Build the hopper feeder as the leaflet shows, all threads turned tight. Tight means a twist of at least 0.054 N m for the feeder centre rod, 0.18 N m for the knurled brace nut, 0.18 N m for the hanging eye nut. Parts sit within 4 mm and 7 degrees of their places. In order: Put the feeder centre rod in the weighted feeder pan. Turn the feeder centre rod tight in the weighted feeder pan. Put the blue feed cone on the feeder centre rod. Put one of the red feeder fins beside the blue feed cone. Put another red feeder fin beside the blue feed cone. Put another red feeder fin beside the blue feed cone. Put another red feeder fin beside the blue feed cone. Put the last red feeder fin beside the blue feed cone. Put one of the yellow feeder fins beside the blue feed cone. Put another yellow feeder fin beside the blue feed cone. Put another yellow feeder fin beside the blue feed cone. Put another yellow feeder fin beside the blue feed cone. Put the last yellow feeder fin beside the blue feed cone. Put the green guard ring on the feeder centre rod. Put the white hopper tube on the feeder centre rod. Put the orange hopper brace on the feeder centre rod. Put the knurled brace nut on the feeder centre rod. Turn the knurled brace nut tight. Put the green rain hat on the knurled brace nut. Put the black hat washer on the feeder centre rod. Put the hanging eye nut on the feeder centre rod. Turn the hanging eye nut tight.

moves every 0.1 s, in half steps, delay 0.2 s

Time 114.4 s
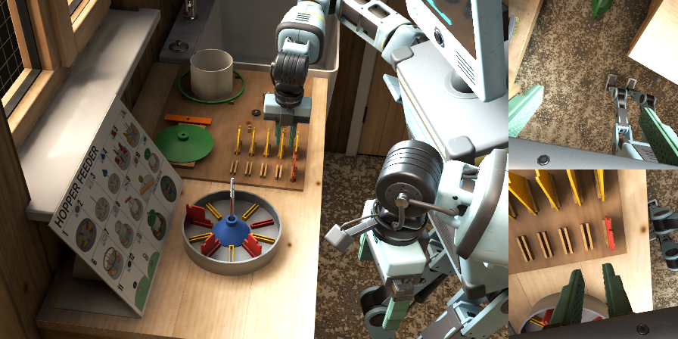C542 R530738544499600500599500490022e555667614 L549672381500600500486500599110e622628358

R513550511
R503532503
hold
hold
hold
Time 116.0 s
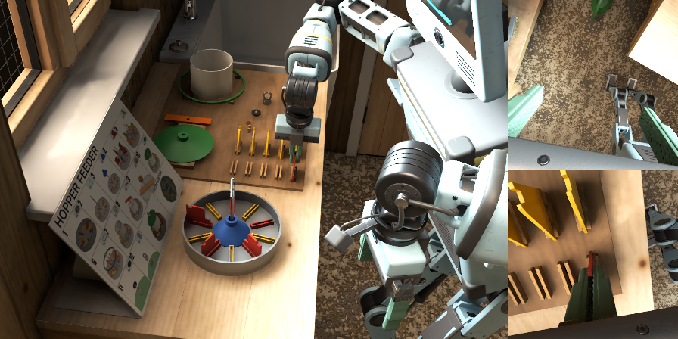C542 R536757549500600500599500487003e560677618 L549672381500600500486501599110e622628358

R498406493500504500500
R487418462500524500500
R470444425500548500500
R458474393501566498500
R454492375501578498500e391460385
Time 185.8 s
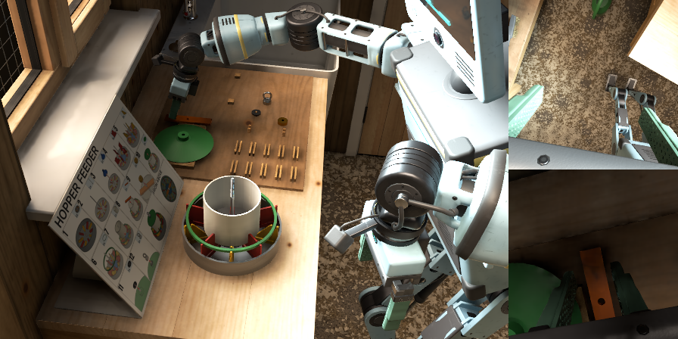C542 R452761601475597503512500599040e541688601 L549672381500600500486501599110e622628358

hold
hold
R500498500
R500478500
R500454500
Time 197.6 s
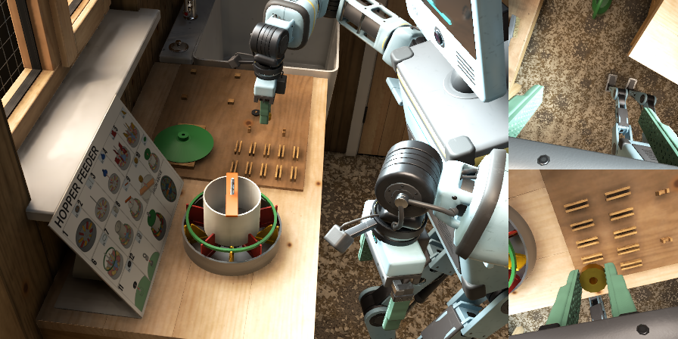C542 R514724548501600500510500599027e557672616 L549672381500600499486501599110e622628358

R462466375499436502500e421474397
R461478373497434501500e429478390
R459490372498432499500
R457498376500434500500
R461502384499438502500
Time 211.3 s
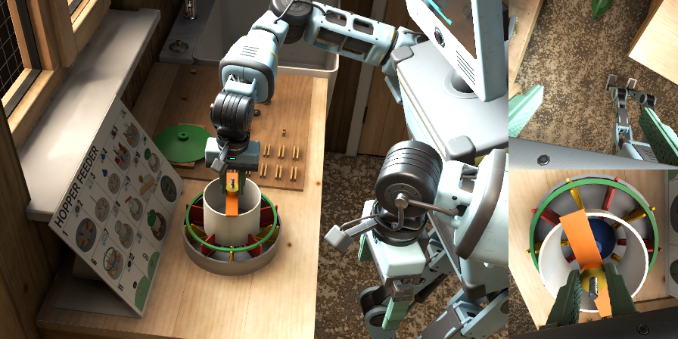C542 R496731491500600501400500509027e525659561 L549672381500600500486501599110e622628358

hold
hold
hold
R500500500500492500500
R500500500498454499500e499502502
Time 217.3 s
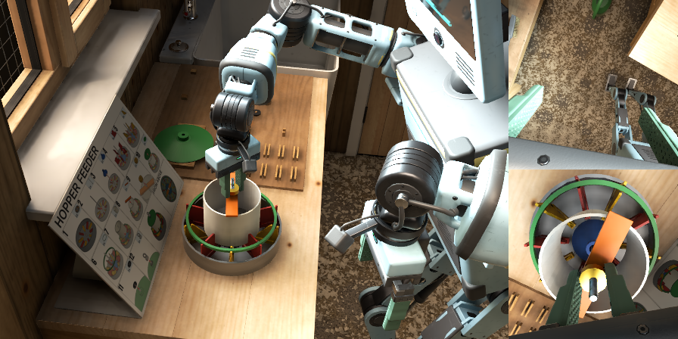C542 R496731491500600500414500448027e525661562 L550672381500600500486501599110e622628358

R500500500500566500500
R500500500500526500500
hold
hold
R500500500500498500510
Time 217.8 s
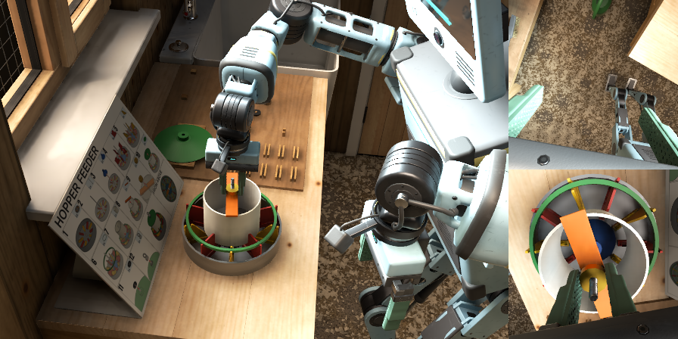C542 R496731491500600500400500508027e525659561 L549672381500600500486501599110e622628358

hold
hold
R500500500
R500500500500492500500
R500500500500454500500e499504502
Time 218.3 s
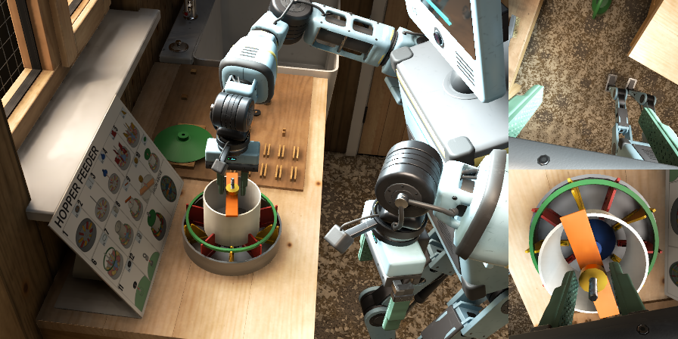C542 R496731491500600500400500507037e525659561 L549672381500600500486501599110e622628358

R500500500500412500500
R500500500500390500500e498514506
R499500502500386500500
R500500500500386500500e499506502
R500502500500388500500
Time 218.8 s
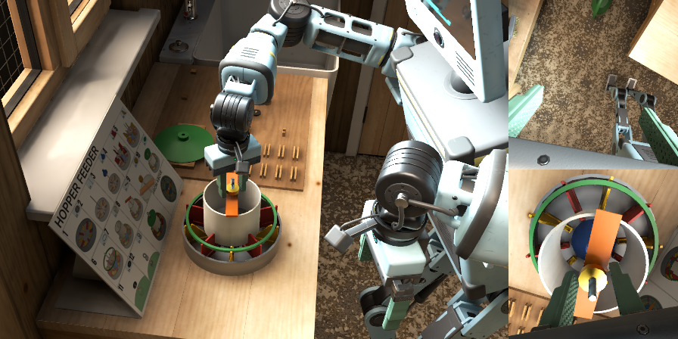C542 R496731491500600500417500445037e525661561 L549672381500600500486501599110e622628358

R500498500499388502500
R499500502500386500500e499510504
R500500500500386500500
R500500500500388500500
R500500500500388500500e499512504
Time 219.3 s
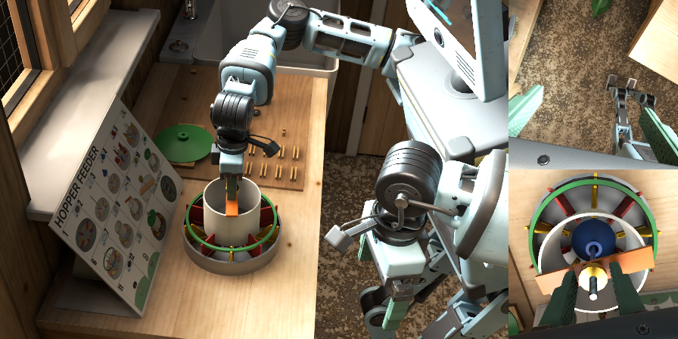C542 R496731491500600500507500400037e524664562 L549672381500600500486501599110e622628358

R500500500499386502500
R500500500499386502500e499506502
R500500500500386500500
R500500500500386500500
R500502500500386500500e499508502
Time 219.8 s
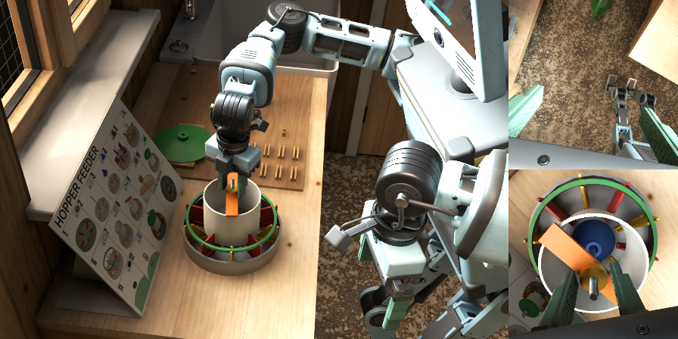C542 R496731491500600500590500457037e524667563 L549672381500600500486501599110e622628358

R500500500499388502500
R500498500499386502500e500502500
R500500500501386503500
R498500499499388502500
R501502498500386500500e498506499
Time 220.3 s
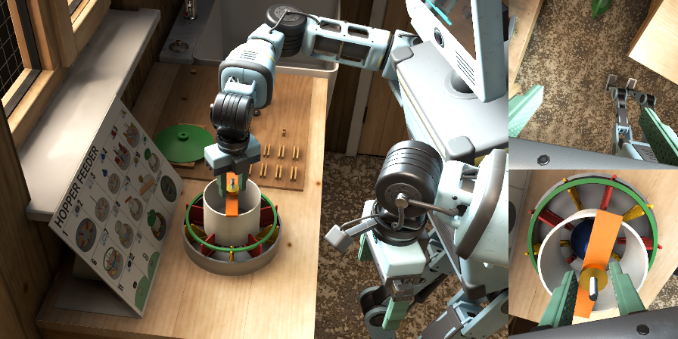C542 R496731491500600500582500558037e524669564 L549672381500600500486501599110e622628358

R500500500500386500500
R500498500499386502500
R500500500499388502500e500504500
R500502500500386500500
R500500500500394500463
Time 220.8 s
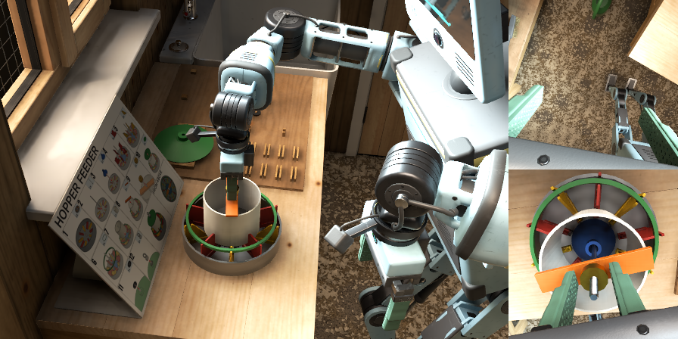C542 R496731491500600500490500600037e523672564 L549672381500600500486500599110e622628358

R500502500500434500500e500500500
R500500500499476502500
hold
R500500500500508500500
R500500500500548500500
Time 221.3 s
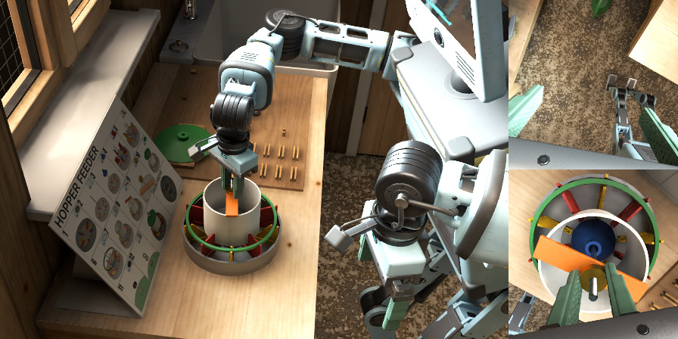C542 R496731491500600500434500576027e523672564 L549672381500600500486501599110e622628358

R500500500500590500500
R500500500501610498500e501492498
R500500500501612498500
R500500500500612500500
R500500500501614498500e501492498
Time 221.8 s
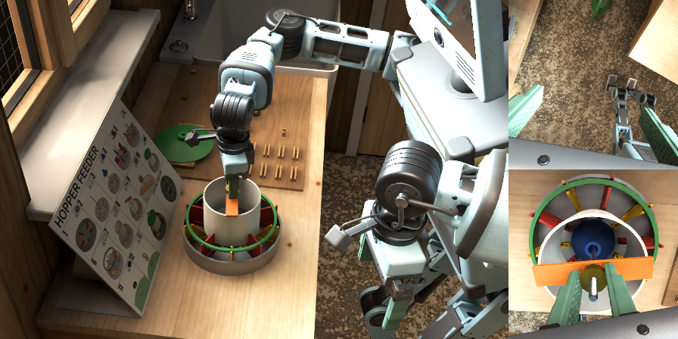C542 R496731491500600500494500600027e523671564 L549672381500600500486501599110e622628358

R500500500499614497500
R501500498500614500500
R501500498501614498500e501492498
R501500498499614497500
R501500498498614499500
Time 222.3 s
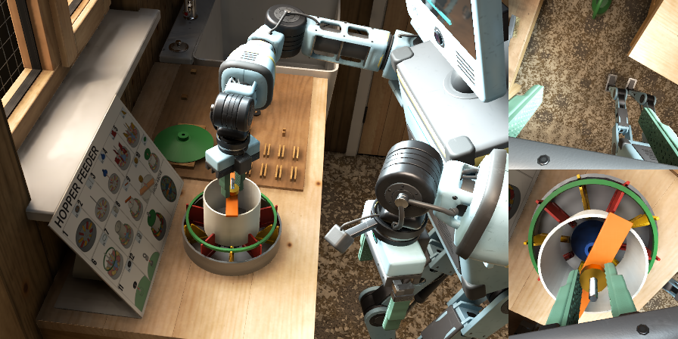C542 R496731492500600501584500554027e524670563 L549672381500600500486501599110e622628358

R499500497500614500500e501488496
R499500497499614497500
R499500497498614499500
R499500497498614499500e501492498
R499500497498614499500
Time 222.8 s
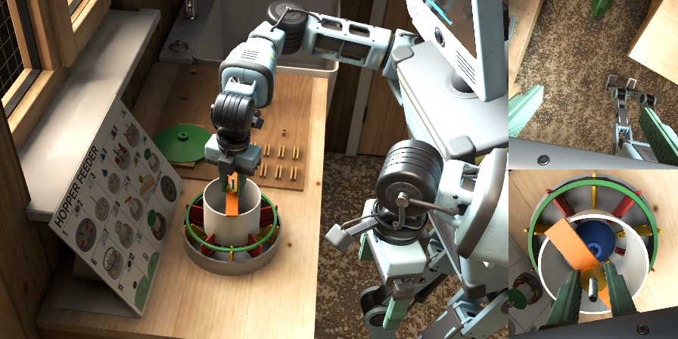C542 R496731492500600500589500453027e524667563 L550672381500600500486501599110e622628358

R499500497498614499500
R498500499498614499500e501490498
R498500499498614499500
R496500499498614499500e503486499
R496500499498614499500
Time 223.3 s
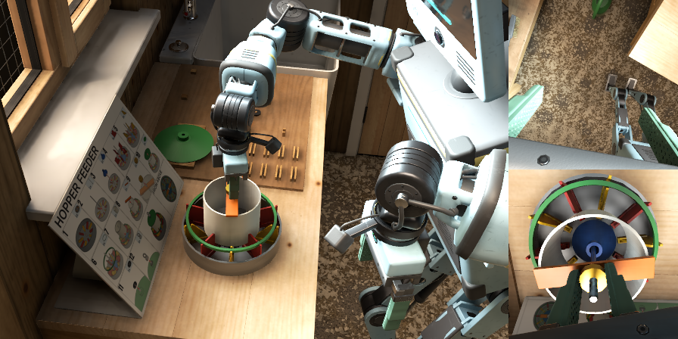C542 R496731491500600501503501400027e524665562 L550673381500600500486501599110e622628358

R498500499498614499500
R498500499498614499500e503486499
R498500499498612499500
R498500499498614499500
R498500499498606499500e503488499
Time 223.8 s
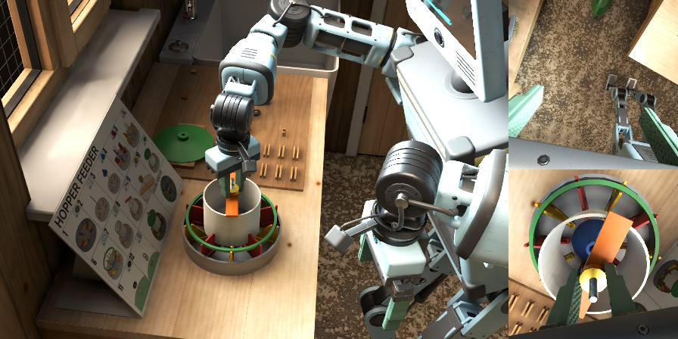C542 R496731491500600501414500448027e525662561 L549673381500600500486501599110e622628358

R498500499500566500500
R500500500500524500500
hold
hold
R500500500500500500510
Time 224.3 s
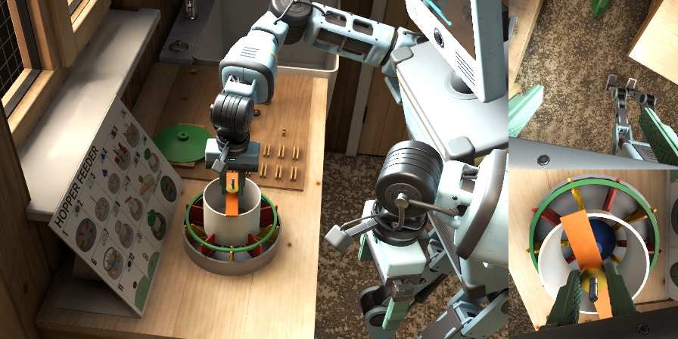C542 R496731491500600500400500507027e525659561 L549672381500600500486501599110e622628358

hold
hold
hold
R500500500500492500500
R499500502500452500500
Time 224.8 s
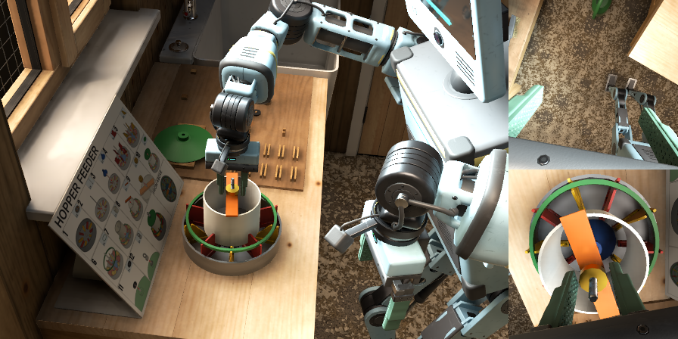C542 R496731491500600500400500507037e525659561 L549672381500600500486501599110e622628358

R499500502500410500500e499510504
R500500500500390500500
R500498500499386502500
R500502500500384500500e497514503
R500500500500384500500
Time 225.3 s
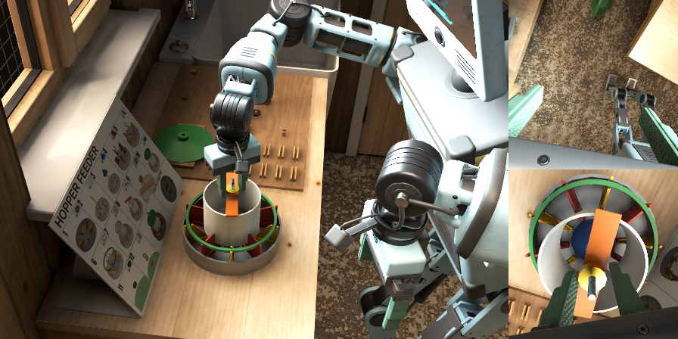C542 R496731491500600500417500445037e525661562 L549672381500600500486501599110e622628358

R500500500500384500500e499512504
R500498500499386502500
R500500500499386502500e499506502
R500502500500384500500
R498500499500384500500
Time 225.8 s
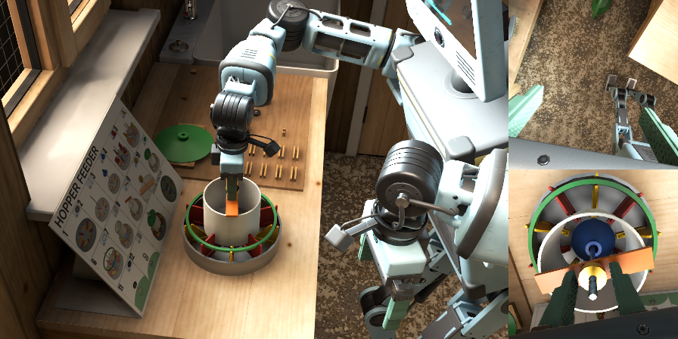C542 R496731491500600500509500400037e524665563 L549672381500600500486501599110e622628358

R500500500500384500500e499508502
R500500500499386502500
R500500500499386502500
R500502500500386500500e499508502
R500500500502384501500
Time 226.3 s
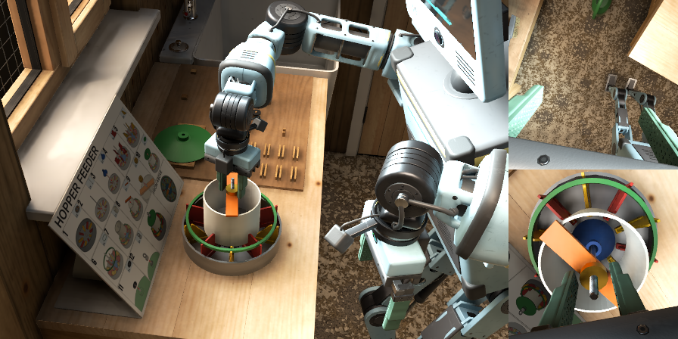C542 R496731491500600500592500460037e524668563 L549672381500600500486501599110e622628358

R500500500501384503500e500502500
R500500500499384502500
R500500500500386500500
R500500500500386500500e499508502
R500500500500386500500
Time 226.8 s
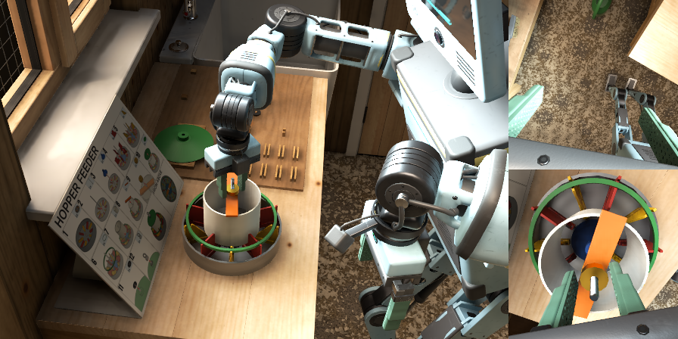C542 R496731491500600500579500562037e524670563 L549672381500600500486500599110e622628358

R500500500499392502463e500500500
R500500500499432502500
hold
R500498500500496500500
R500498500500508500500
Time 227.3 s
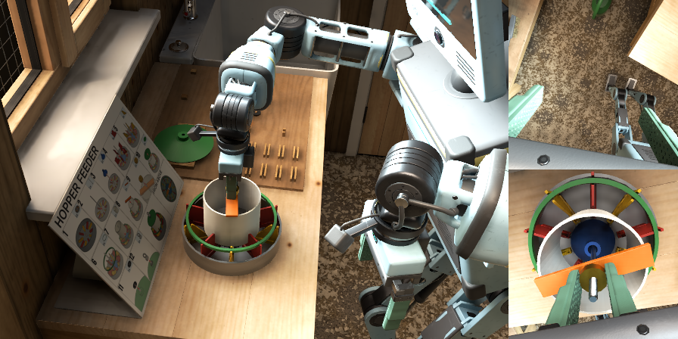C542 R496731491500600500507500600027e524671564 L549672381500600500486501599110e622628358

R500500500500546500500
R500500500500586500500
R500500500500606500500e501492498
R500500500501610498500
R500500500499610497500
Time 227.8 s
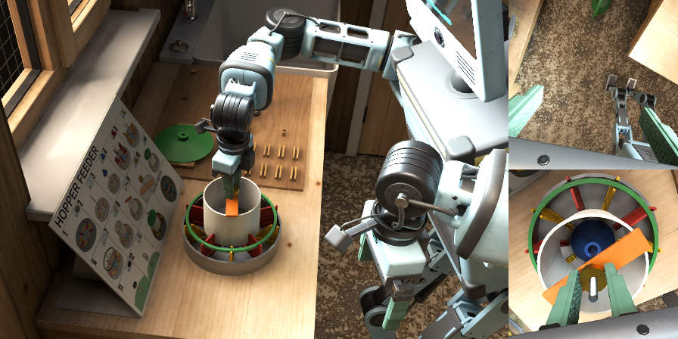C542 R496731491500600500548500588027e524671564 L549672381500600500486501599110e622628358

R500500500498612499500e500492500
R499500497501612498500
R499500497501612498500
R498500499498610499500e502490501
R498500499498610499500
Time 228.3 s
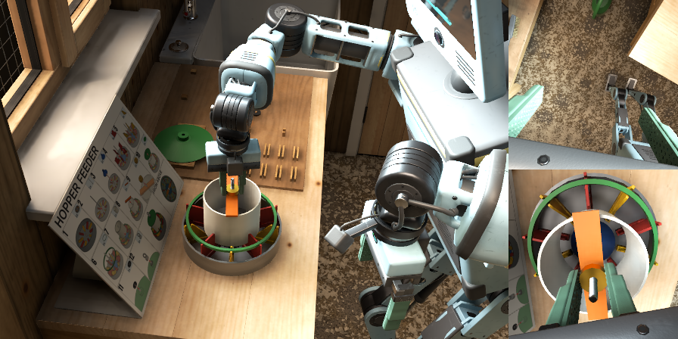C542 R496731491500600501600500504027e524669563 L550672381500600500486501599110e622628358

R498500499498610499500
R498500499498612499500e501490498
R498500499499612497500
R498500499499612497500
R498500499498610499500e501490498
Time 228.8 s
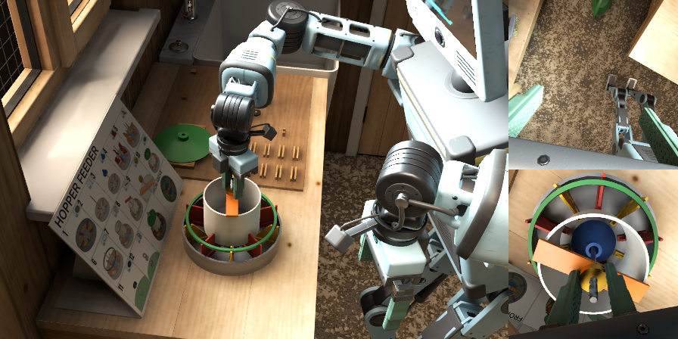C542 R496731491500600501555501417027e524667563 L550672381500600500486501599110e622628358

R498500499498608499500
R498500499498588499500
R498500499500568500500
R498500499500558500500e503490499
R498500499500552500500
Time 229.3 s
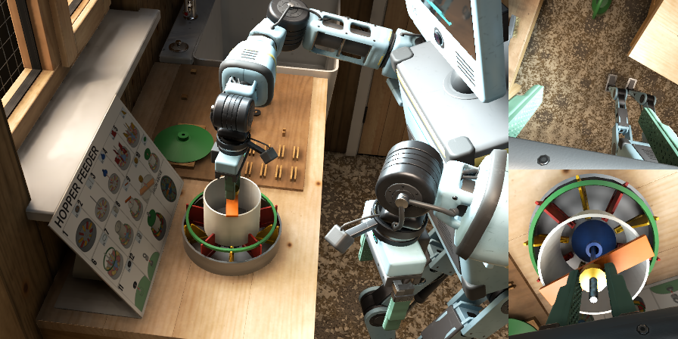C542 R496731491500600500468500405027e524665562 L549672381500600500486501599110e622628358

R497500501500534500500
hold
hold
hold
R498500499500502500510
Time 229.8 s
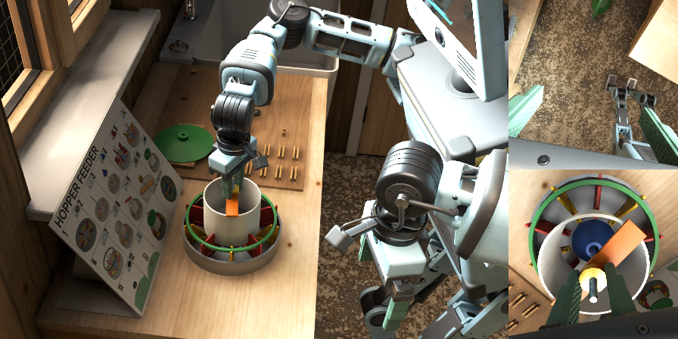C542 R496731491500600500442500418027e524663562 L550672381500600500486501599110e622628358

hold
hold
R500500500
R500486500
R500464500
R495446515500498500500
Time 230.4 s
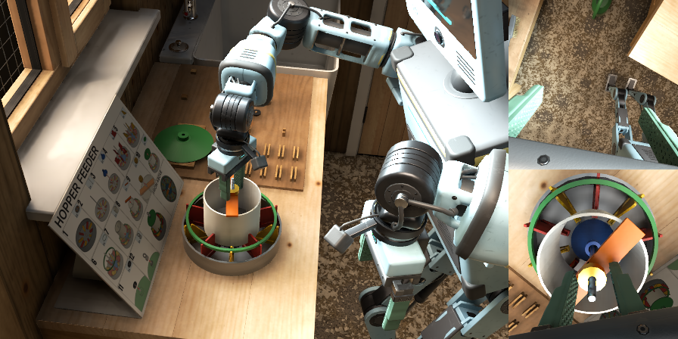C542 R496731491500600500441500419037e524663562 L549672381500600500486501599110e622628358

R485440539500496500500
R470462570500494500504e516484552
R455500601500492500500e519504570
R448528622500490500506e520522578
R447534628500488500500e523524575
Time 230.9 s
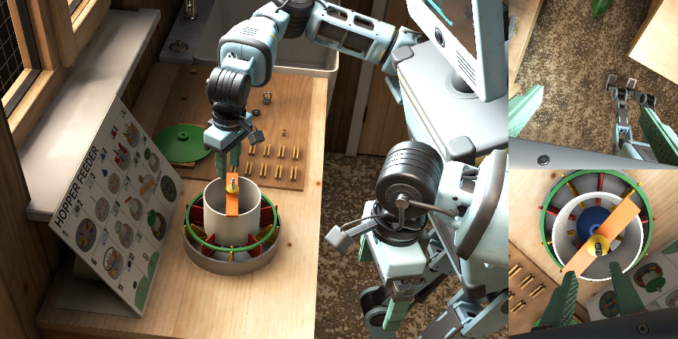C542 R492719499500600500444500417037e527658568 L550672381500600500486500599110e622628358

R447536628500488500507e521528564
R445532627500488500500e521528556
R445534627500490500500e522524547
R445534627502490501500
R445534625502488501505
